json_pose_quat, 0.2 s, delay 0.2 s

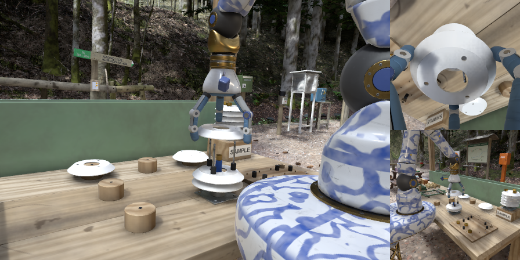R 390 10 155, 0 0 -100, 93 38 0, 116, tips 0 -70 147, 56 30 147, -57 31 147. Camera -109 438 266, 80 -57 -16, -58 -82 4
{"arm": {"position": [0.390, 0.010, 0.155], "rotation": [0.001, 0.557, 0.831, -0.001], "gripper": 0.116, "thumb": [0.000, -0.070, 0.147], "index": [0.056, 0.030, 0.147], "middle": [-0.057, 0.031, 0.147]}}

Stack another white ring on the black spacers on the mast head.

{"arm": {"position": [0.391, 0.009, 0.123], "rotation": [0.001, 0.553, 0.833, -0.001], "gripper": 0.101, "thumb": [0.000, -0.064, 0.148], "index": [0.049, 0.025, 0.148], "middle": [-0.050, 0.027, 0.147]}}
